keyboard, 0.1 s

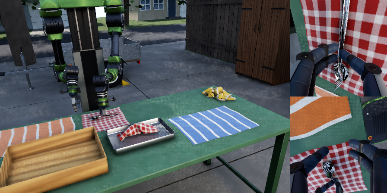R -475 590 1278, 0 100 0, -15 0 99, 37, tips 0 -27 146, 12 27 147, -12 27 147. L -306 640 1271, -16 92 37, 28 40 -87, 0, tips 0 9 145, 12 -8 146, -12 -8 147. Base. Camera 673, -2 39 92, 100 5 0

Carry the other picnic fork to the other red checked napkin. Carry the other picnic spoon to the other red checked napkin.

L> z4 thumb 0 1 0 index 0 -1 0 middle 0 -2 0
